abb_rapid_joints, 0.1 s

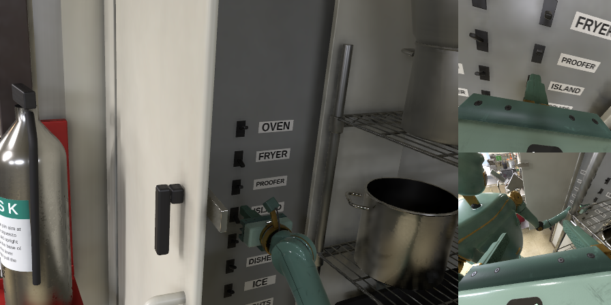R joints 85 25 -25 90 -89 120 -75, 331 -91 1771, -37 84 -39, 87 47 18, 110. L joints 33 4 33 90 141 33 3, 571 584 1469, 71 71 2, 71 -71 -1, 0. Torso joints 716. Camera -428 331 1957, 91 28 -32, 31 -95 7
T_ROB_R: MoveAbsJ [85.0,25.0,-24.7,90.4,-89.2,119.9,-74.8], vmax, fine, tool0;
T_ROB_R: g_MoveTo 110.0;
T_ROB_L: MoveAbsJ [32.9,4.0,32.8,89.6,141.1,33.2,3.5], vmax, fine, tool0;
T_ROB_L: g_MoveTo 0.0;
Set_torso [715.8];

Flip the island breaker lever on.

T_ROB_L: MoveAbsJ [31.5,2.4,34.7,87.1,140.1,27.4,7.2], vmax, fine, tool0;
